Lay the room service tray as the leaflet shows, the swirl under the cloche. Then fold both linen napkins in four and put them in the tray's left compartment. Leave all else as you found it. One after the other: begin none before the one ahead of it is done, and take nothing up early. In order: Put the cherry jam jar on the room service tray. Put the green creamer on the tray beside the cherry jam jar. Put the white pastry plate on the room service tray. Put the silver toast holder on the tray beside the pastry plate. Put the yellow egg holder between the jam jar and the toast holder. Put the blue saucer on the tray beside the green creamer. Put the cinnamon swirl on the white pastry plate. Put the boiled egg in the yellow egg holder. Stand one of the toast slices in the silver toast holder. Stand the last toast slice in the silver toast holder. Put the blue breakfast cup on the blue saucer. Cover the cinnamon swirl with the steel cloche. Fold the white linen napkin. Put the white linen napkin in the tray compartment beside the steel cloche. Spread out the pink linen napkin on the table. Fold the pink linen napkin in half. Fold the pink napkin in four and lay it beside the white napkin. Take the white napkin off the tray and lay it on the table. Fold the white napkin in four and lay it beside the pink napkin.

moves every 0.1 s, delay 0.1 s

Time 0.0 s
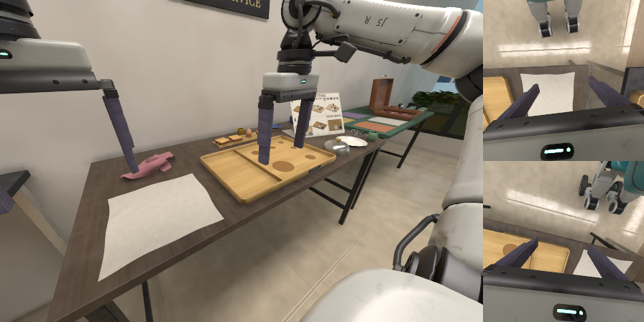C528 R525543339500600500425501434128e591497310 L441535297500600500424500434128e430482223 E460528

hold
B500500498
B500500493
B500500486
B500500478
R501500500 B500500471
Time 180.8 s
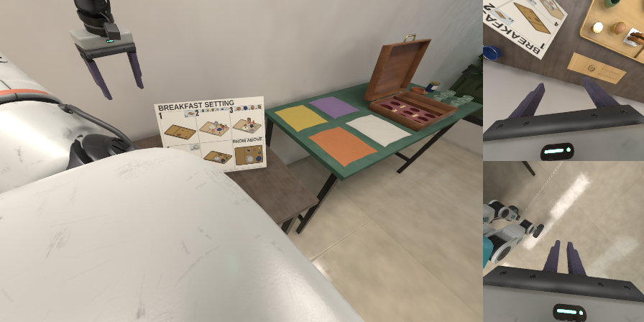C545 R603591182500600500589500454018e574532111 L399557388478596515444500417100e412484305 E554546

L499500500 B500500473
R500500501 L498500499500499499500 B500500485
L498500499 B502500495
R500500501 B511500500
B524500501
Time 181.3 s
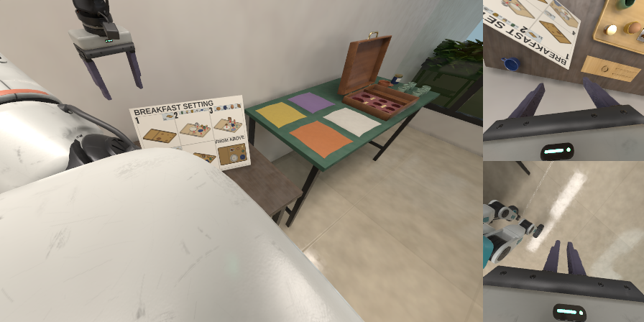C545 R603591182500600500589500454018e577533114 L398557388479597515445500417100e410484304 E554546

B537500500
B548500500
B555500500
B560500500
B562500500
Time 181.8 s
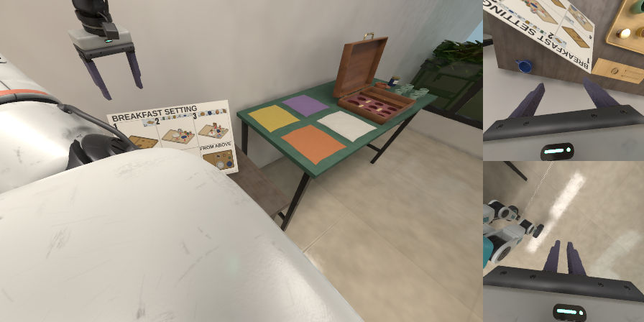C545 R603591182500600500589500454018e579533115 L398557388479597515444500417100e413484306 E554546

B560500501
B555500501
B548500500
B539500500
B528500500
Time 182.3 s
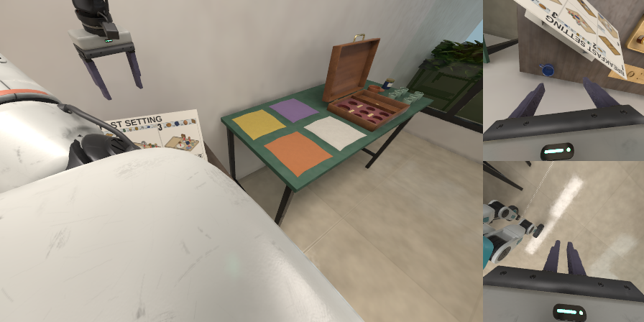C546 R603591182500600499589500454018e577533114 L398557388478597514444500417100e411484305 E554546

B515500500
hold
hold
hold
hold
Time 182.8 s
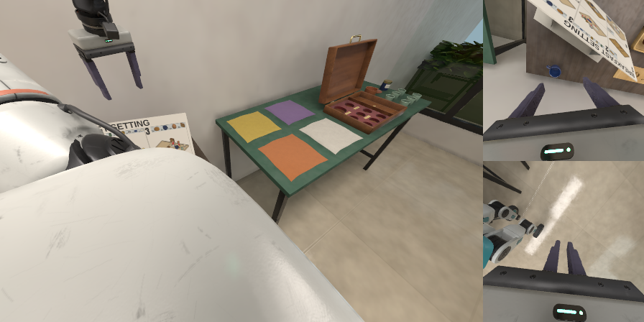C545 R603591182500600499589500454018e576533114 L398557388478597514444500417100e410484304 E554546

hold
hold
hold
L497506507
L495513514501500501500
L493519519501501501500
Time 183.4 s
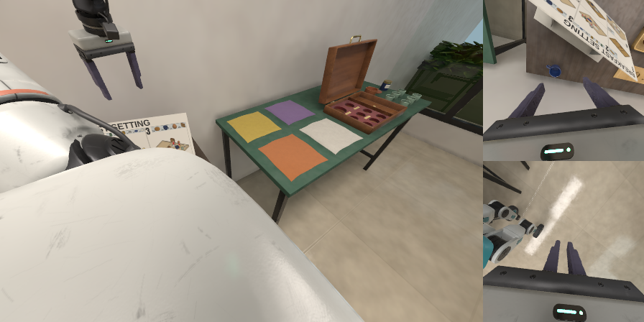C545 R603591182500600499589500454018e576533114 L397559390478597515444500417100e410486307 E554546

L491521522501501501500
L490523526501501502500
L490525528501501502500
L490528527502501502500
L491530523502501502500
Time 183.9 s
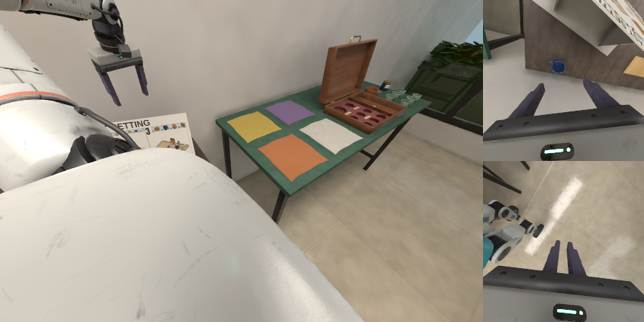C545 R603591182500600499589500454018e576533113 L392572403476596516443500418100e410496319 E554546

L493533517
L495537510
L497538506
L498537503
L498534502
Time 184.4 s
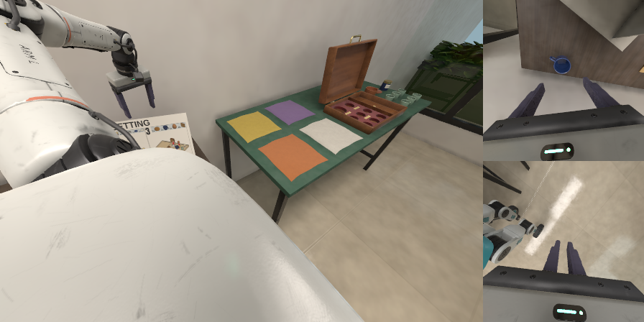C545 R603591182500600499589500454018e576533113 L389591410475595517442500418100e411507327 E554546

L499530502
L499526502
L499522501
L499518501
L499514501
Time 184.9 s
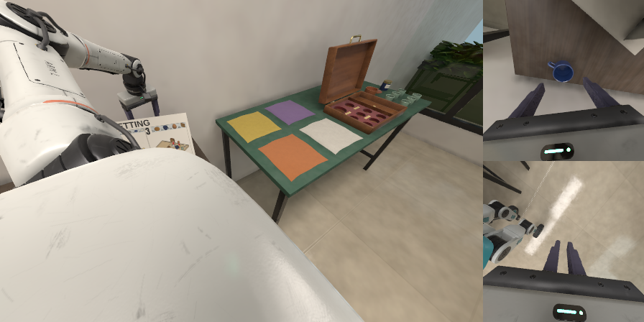C545 R603591182500600499589500454018e576533113 L389606411475595518442500418100e411513330 E554546

L499508500
hold
hold
hold
L499505501500500500493
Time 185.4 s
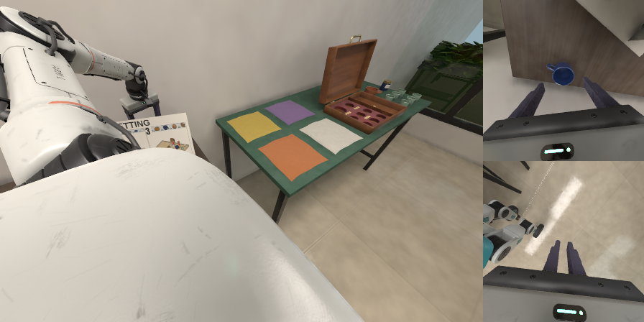C545 R603591182500600499589500454018e576533113 L388609411475595518442500418100e411514331 E554546

L498510502
L497514502
L497515502
L497517502500501501500
L497518502
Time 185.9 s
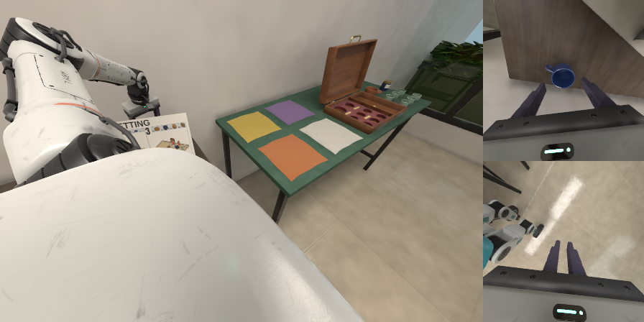C545 R603591182500600499589500454018e576533113 L387615412475595518442500418093e412519333 E554546

L497518502
L498516502
L499513501
L500512500
L499510501
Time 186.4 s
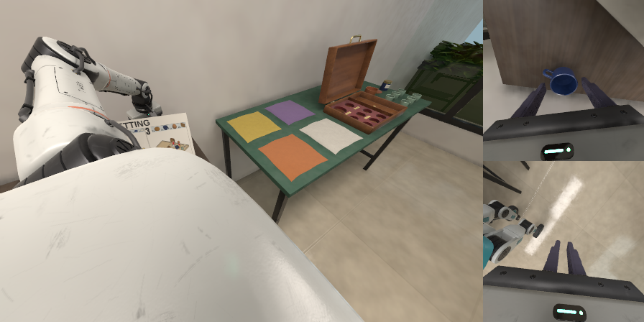C545 R603591182500600499589500454018e576533113 L386624413475595518442500419093e413525335 E554546

L499508501
L500504500
hold
hold
hold
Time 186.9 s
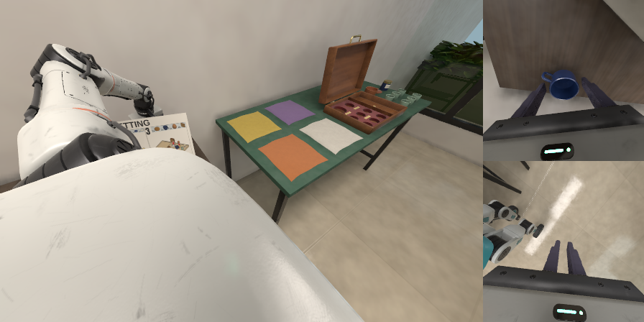C545 R603591182500600499589500454018e576533113 L386627413474595518442500419093e414527336 E554546

L500500500500500500494
hold
hold
hold
L500500500500500500494
hold
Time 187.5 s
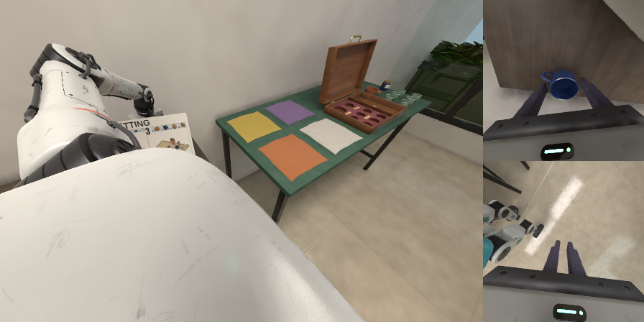C545 R603591182500600499589500454018e576533113 L386627413474595518442499419081e414527336 E554546

L500500500500500500494
hold
L500500501500500500494
hold
L500500500500500500494
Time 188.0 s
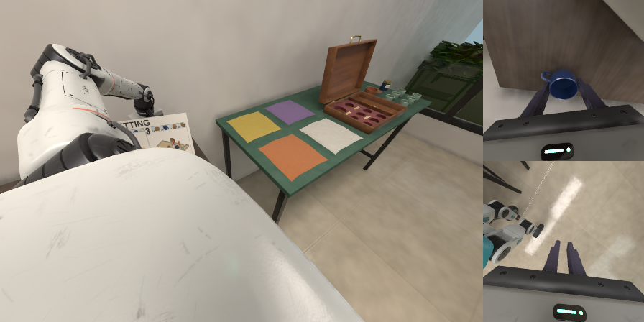C545 R603591182500600499589500454018e576533113 L386627413474595518442499419069e414527336 E554546

hold
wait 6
L500492498
L501482497500499499500
L502473497
L503468497
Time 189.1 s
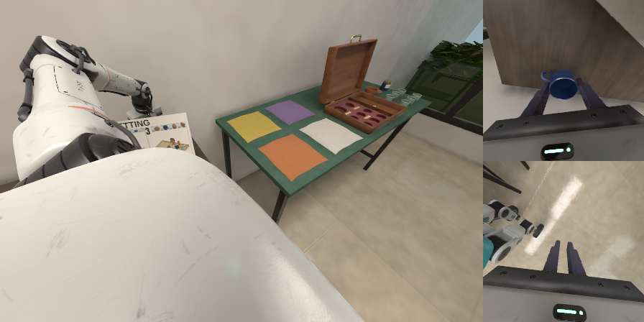C545 R603591182500600499589500454018e576533113 L386620412475595518443500418069e412521334 E554546

L503463497
L502459497
L502457497
L502457497
L502457498
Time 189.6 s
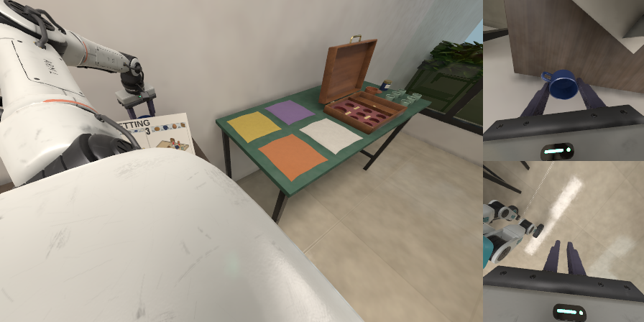C545 R603591182500600499589500454018e576533113 L387598410475595518443500418069e411509328 E554546

L503458498
L502458497
L502457497
L502456498
L502457498
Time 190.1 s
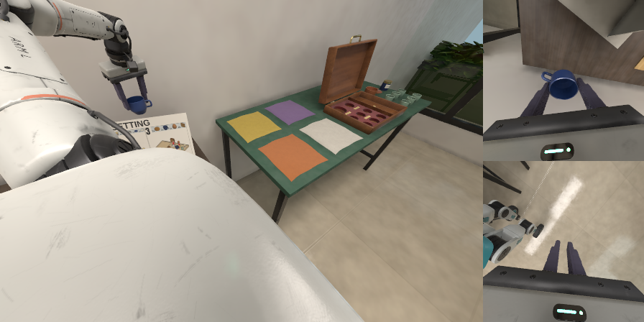C545 R603591182500600499589500454018e576533113 L389574409475595518442500418069e412499323 E554546

L502458498
L502458497
L504461490
L508467482
L511477476
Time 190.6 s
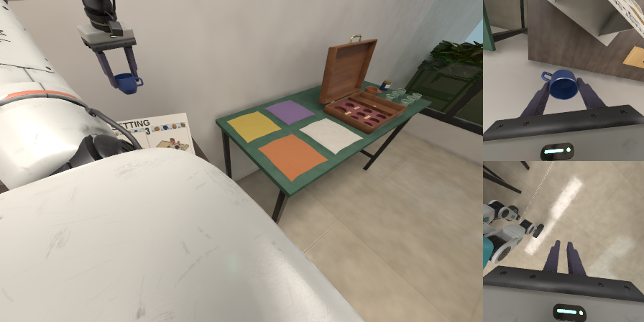C545 R603591182500600499589500454018e576533113 L392552403475595518442500418069e414491317 E554546

L512488472
L512494473
L510496476e490494477
L508497480e487502483
L506497486e488505487
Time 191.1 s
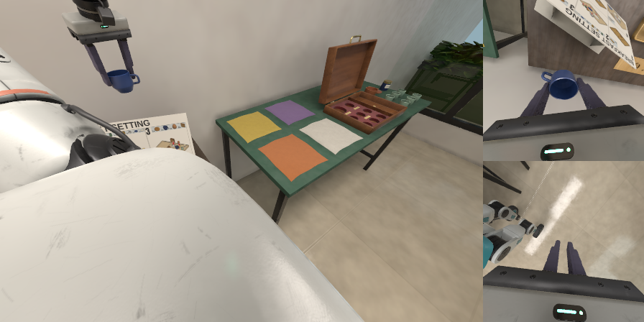C545 R603591182500600499589500454018e576533113 L397549391475595518442500418069e409485304 E554546

L503498492e493504494
hold
hold
hold
B499500500
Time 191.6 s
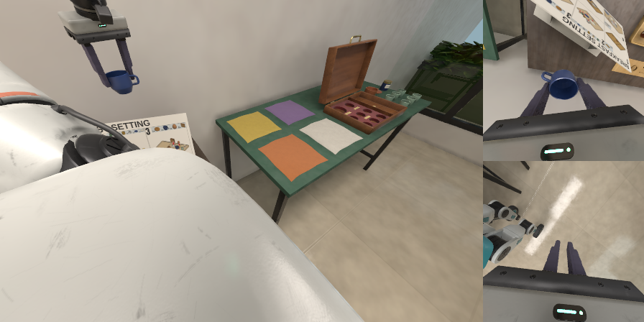C545 R603591182500600499589500454018e576533113 L398549389475595518443500418069e407486302 E554546

B497500500
B492500500
B486500500
B479500500
B474500500
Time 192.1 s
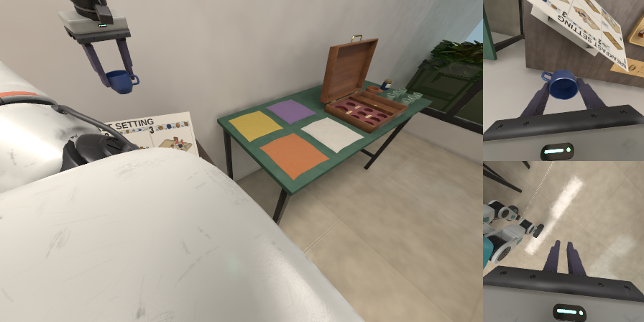C546 R603591182500600499589500454018e576533113 L398549389475595517443500418069e407486302 E554546

B469500501
B464500501
B458500501
B453500500
B449500500
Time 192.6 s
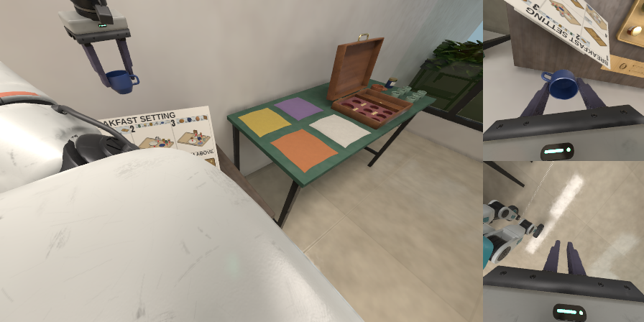C546 R603591182500600499589500454018e576533113 L398549389475595518443500418069e407486302 E554546

B446500501
B442500501
B439500501
B435500501
B433500501
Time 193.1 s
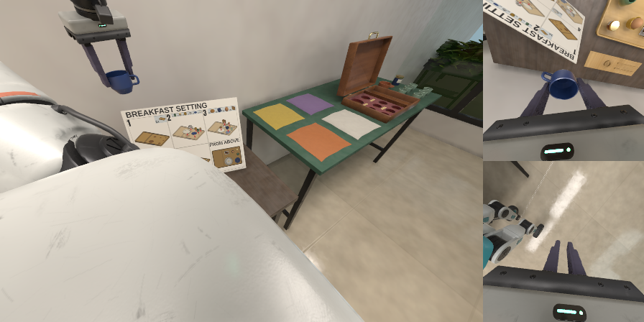C545 R603591182500600499589500454018e576533113 L398549389475595518443500418069e407486302 E554546

B431500500
B429500500
B428500501
B428500501
B427500501
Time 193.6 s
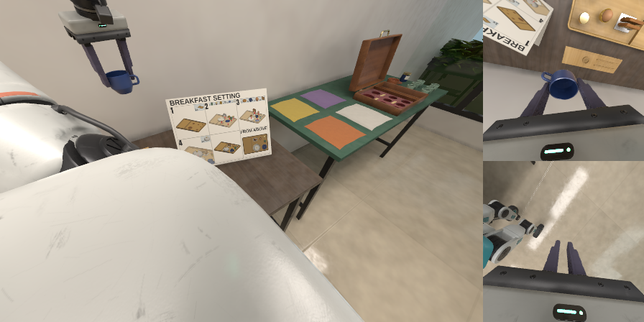C545 R603591182500600499589500454018e579533116 L398549389475595518443500418069e410486305 E554546

B427500501
B428500501
B430500501
B432500501
B434500501
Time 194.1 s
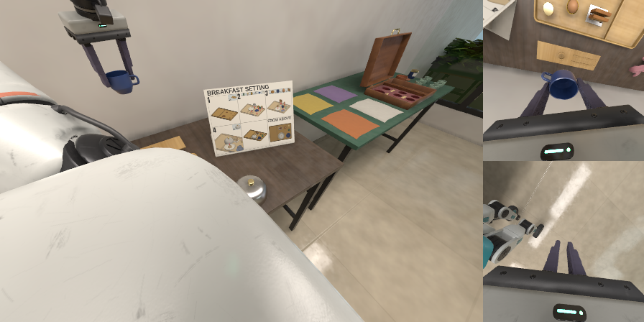C545 R603591182500600499589500454018e576533113 L398549389475595518443500418069e407486303 E554546

B436500501
B439500501
B442500500
B446500500
B451500501
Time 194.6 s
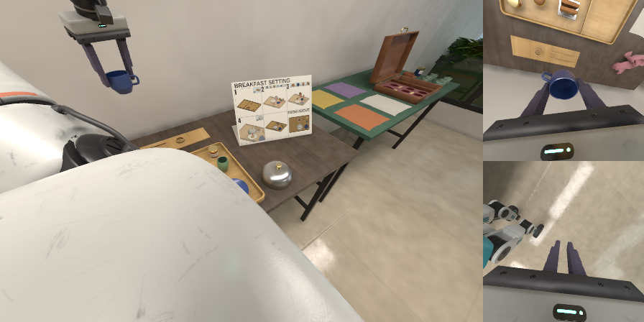C545 R603591182500600499589500454018e576533113 L398549389475595518443500418069e407486303 E554546

B455500501
B460500500
B465500500
B470500501
B476500501
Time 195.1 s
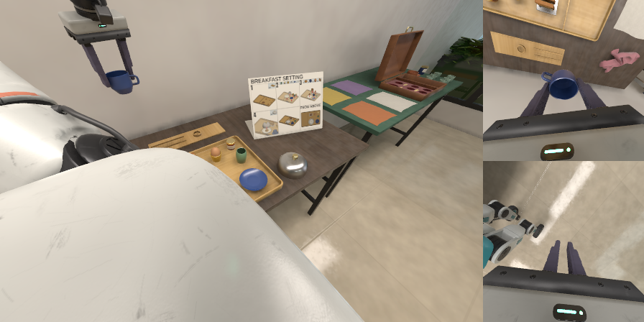C545 R603591182500600500589500454018e576533113 L398549389475595518443500418069e407486303 E554546

B482500500
B487500500
B493500500
hold
hold
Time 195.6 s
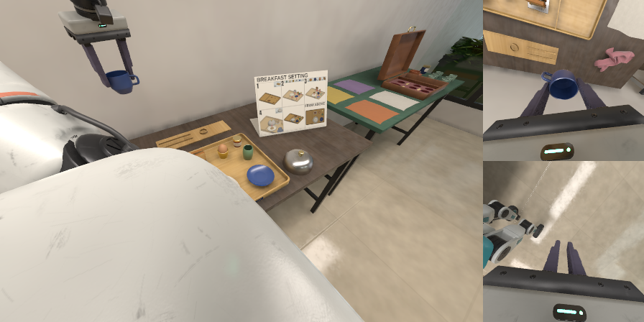C545 R603591182500600500589500454018e576533113 L398549389475595518442500418069e407486303 E554546

L510503499500499500500e497503501
L519506496500498500500e495507502
L527509495500497500500e494511504
L533511495500497500500e496509506
L537512494500497500500
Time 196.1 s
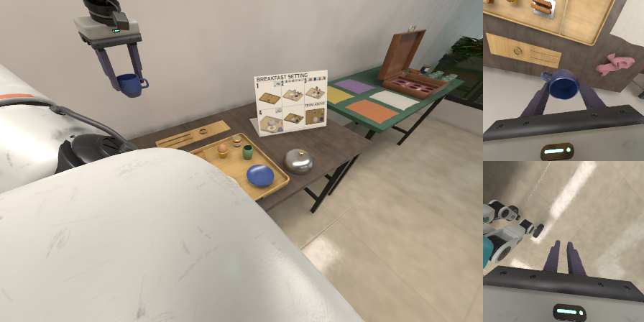C545 R603591182500600499589500454018e576533113 L409552388474595517446500416069e405490304 E554546

L539513493500496500500
L541513493500496499500
L541513493499496499500
L540514493499496499500
L540514494500496500500
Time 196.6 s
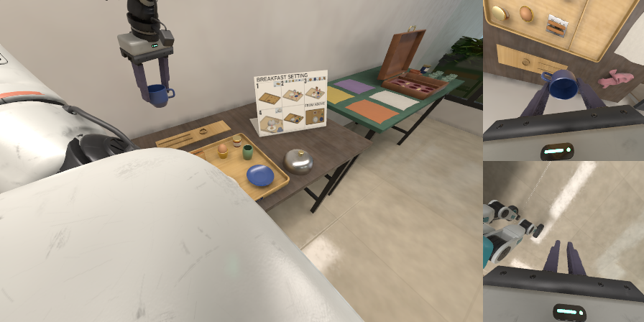C545 R603591182500600499589500454018e576533113 L431560384473595514453500412069e411488310 E554546

L541513494500496500500
L541513493500496499500
L540514493500496499500
L539514492500497500500
L539514490500497500500
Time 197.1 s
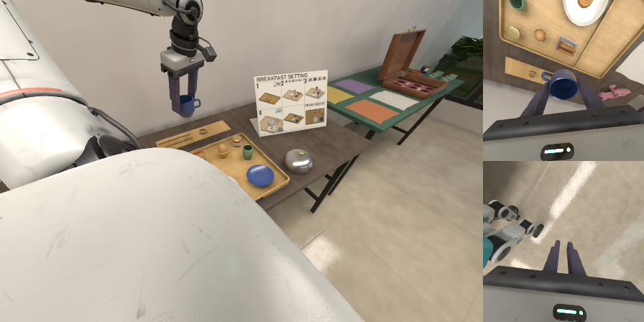C545 R603591182500600499589500454018e576533113 L453568381471595512459499409069e420488321 E554546

L539515489500496499500
L538516487500496499500
L537517486500497499500e525498513
L537517486500497499500e527497512
L537517485500497499500e529498512
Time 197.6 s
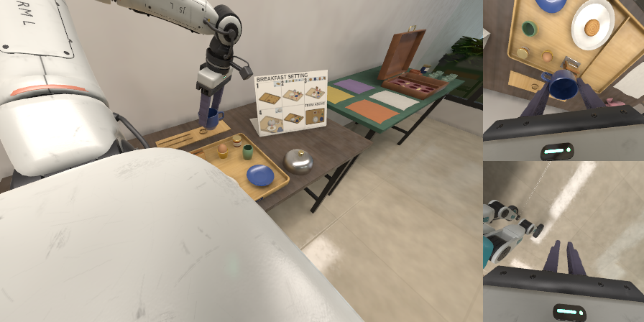C545 R603591182500600499589500454018e576533113 L474577374470595510466499406069e434487330 E554546

L537517486500497499500e531498511
L537517486500497499500
L537517486500497499500e530505512
L537517486500496499500e527512514
L537517486500496499500e526516515
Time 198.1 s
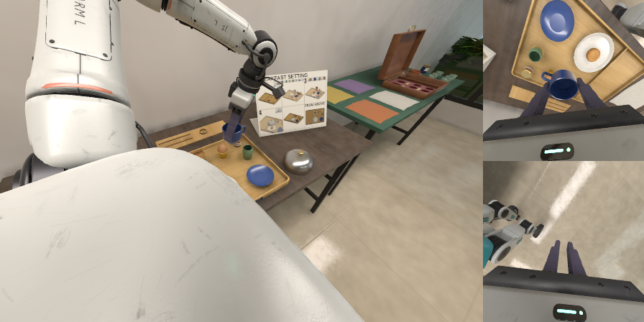C545 R603591182500600499589500454018e576532113 L497587365469595508473499404069e452489337 E554546

L537517486500497499500e527517514
L536517486500497499500e529517512
L535519487500497499500e529519511
L531524490500498499500e529518508
L525529493e529515504
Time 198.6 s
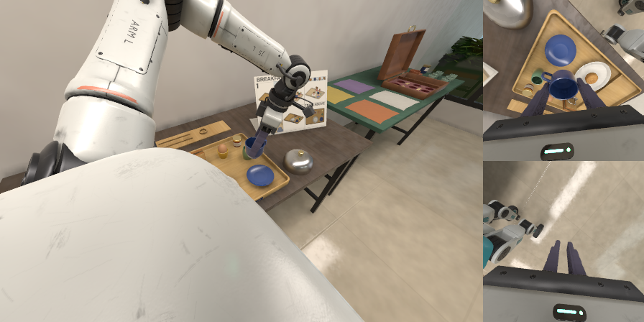C545 R603591182500600499589500454018e576533113 L514598358469595506478499402069e469499343 E554546

L516531497501499499500e523514503
L509531499
L505528500500500499500
L503525500
L501520500
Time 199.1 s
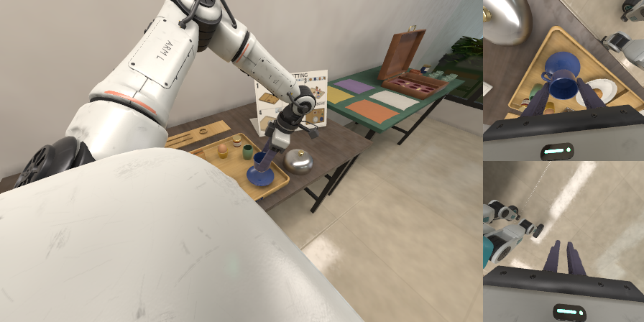C545 R603591182500600499589500454018e576533113 L519614357470595506479499402069e479506345 E554546

L500515501
L500508501
hold
hold
hold
hold
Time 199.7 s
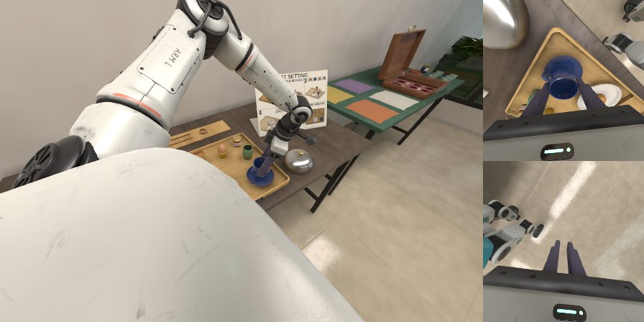C545 R603591182500600499589500454018e576533113 L519618357470595506479500402069e480508345 E554546

L499502499
L499504499
L499505499
L500505499
L500505500
L500504500
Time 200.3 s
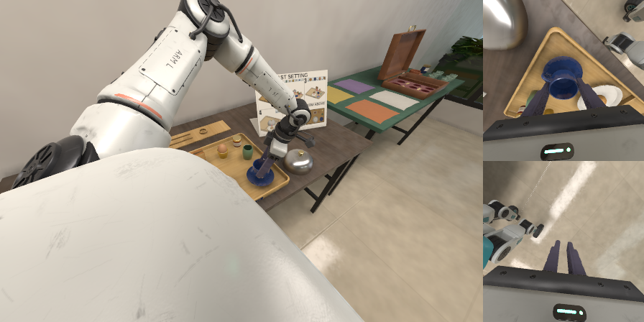C545 R603591182500600499589500454018e576533113 L519621357470595506479500402069e481509345 E554546

L500503500
L500503500
L500503500
L500502500
L500502500
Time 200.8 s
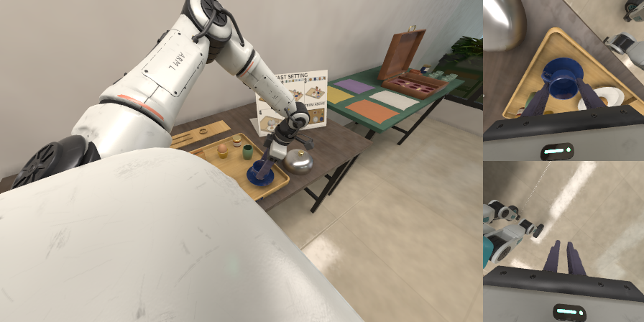C545 R603591182500600499589500454018e576533113 L519623357470595506479500402069e482510345 E554546

L500502500
L500502500
hold
L500502500
L500503500
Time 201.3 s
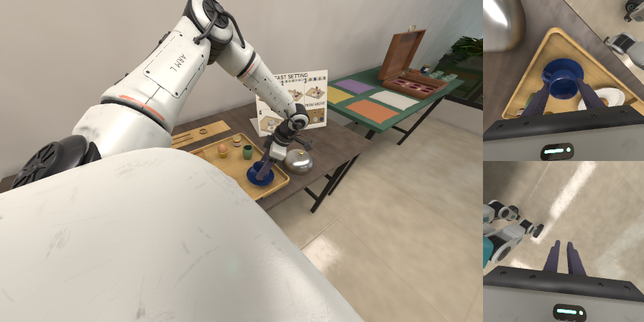C545 R603591182500600499589500454018e576533113 L519624357470595506479500402069e482511346 E554546

L500500500
hold
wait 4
L500500500500500500519
L499500499
hold
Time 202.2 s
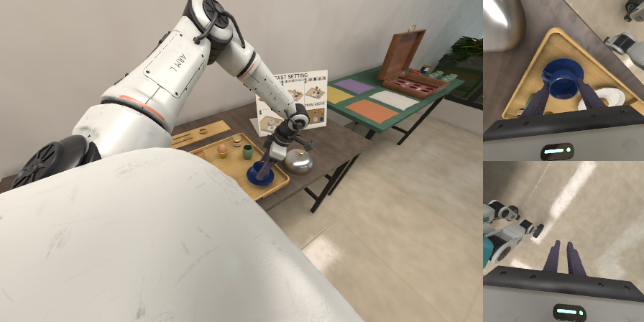C545 R603591182500600499589500454018e576533113 L519624357470595506479500402069e482510346 E554546

L500500500
hold
hold
hold
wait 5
L502489500
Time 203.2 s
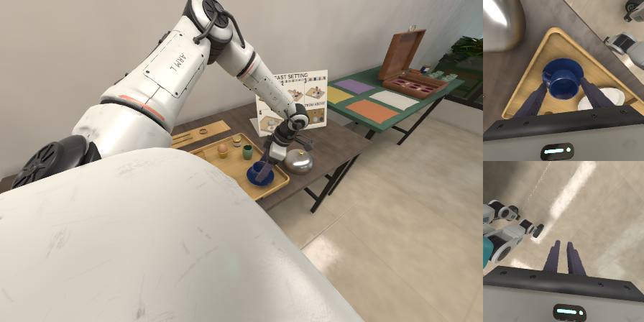C545 R603591182500600499589500454018e576533113 L518624357470595506479500402088e482511346 E554546

L503478500
L504468499
L505464499500499500500
L510467501501496496500
L514474503502494492500
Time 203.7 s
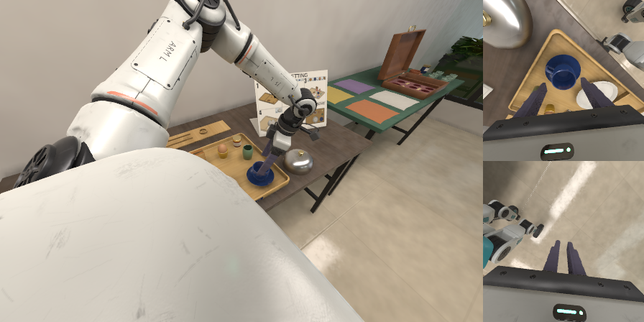C545 R603591182500600499589500454018e576533113 L521609357471596506480500402088e478502343 E554546

L517485505502491490500
L518495506502490489500
L518500507502490488500
L517501507502490488500
L517500508503490488500
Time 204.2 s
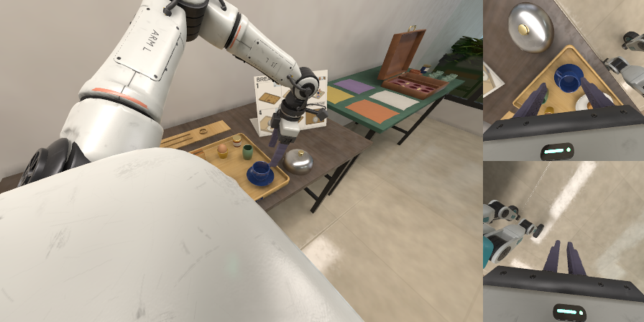C545 R603591182500600499589500454018e576533113 L530604360490599507498507400088e472501344 E554546

L518499508503489488500
L518499507503489487500e488503503
L517499507503490487500e488503503
L517499507502490488500
L517499507502490488500
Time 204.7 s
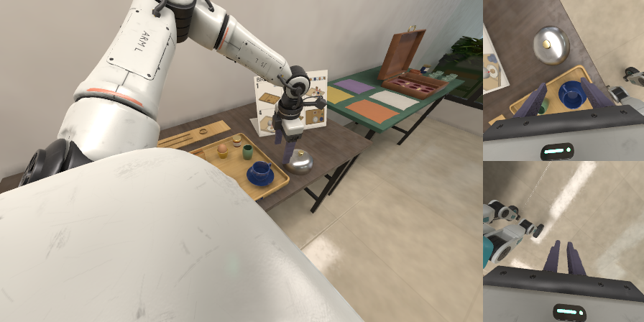C545 R603591182500600499589500454018e576533113 L540603364511599513520510403088e467501345 E554546

L517499508503490488500
L517498509503490487500
L517498509503490487500
L516498509503490488500
L517498508503490488500
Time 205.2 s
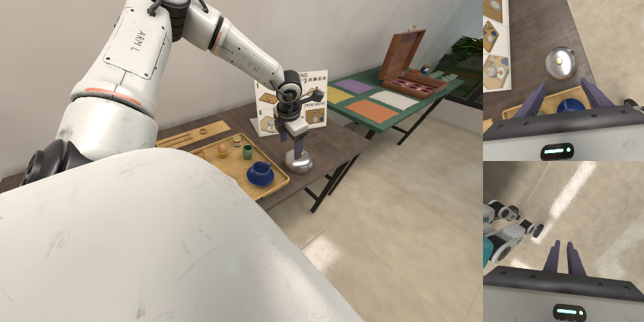C545 R603591182500600499589500454018e576533113 L550602369532592523543507410088e466500344 E554546

L516498508503490488500
L515498507502491489500
L513501506502492490500e501508504
L512508506502493492500e500517508
L510515506501495494500e503520508
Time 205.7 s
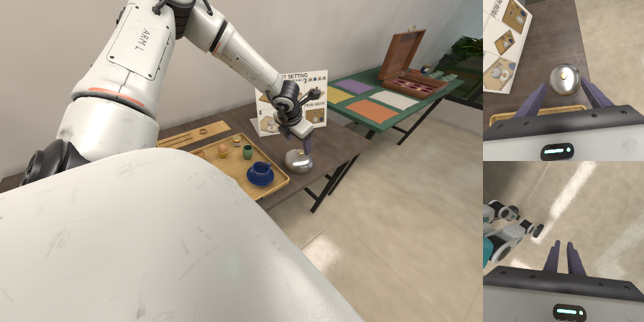C545 R603591182500600499589500454018e576533113 L558603373544583533558502418088e468503345 E554546

L506517505
L503515503500499499500
L502509501
hold
hold
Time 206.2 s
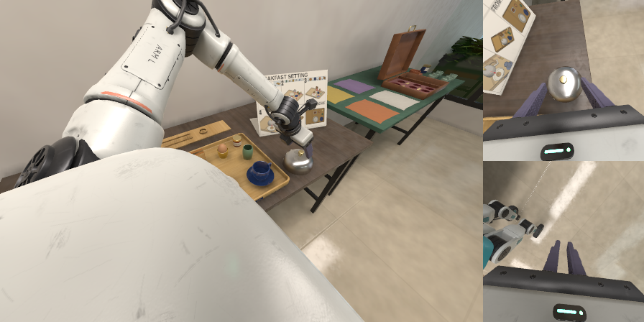C545 R603591182500600499589500454018e576533113 L560609374545582534560500420088e470508347 E554546

hold
L501503501500500500460
L503506503500500500460
L505509504500500499460
L506510504500500499460
L505511504500500500479
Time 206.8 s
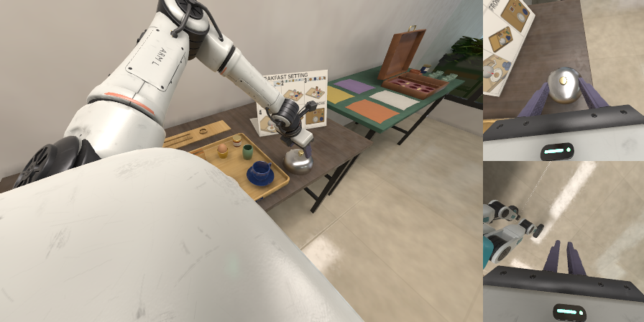C545 R603591182500600499589500454018e576533113 L561612376546582534560500420054e472510348 E554546

L506510504
L505509504
L504508504
L503506503
L503504502
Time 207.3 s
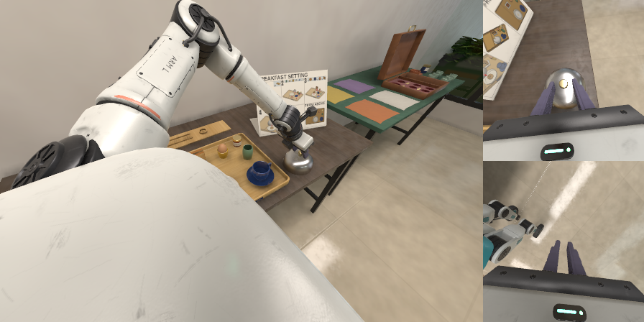C545 R603591182500600499589500454018e576533113 L564618378546582534560500420044e476513348 E554546

hold
hold
L500500500
hold
L500500500500500500460
L500500500500500500460
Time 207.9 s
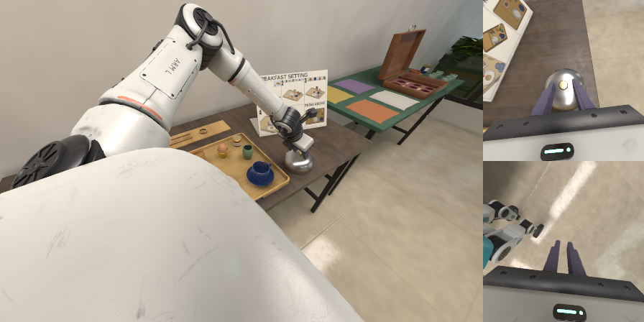C545 R603591182500600499589500454018e576533113 L565618378546582534560500420044e477514348 E554546

L500500500500500500460
L500500500500500500468
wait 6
L500492500
L500484500
L500475500
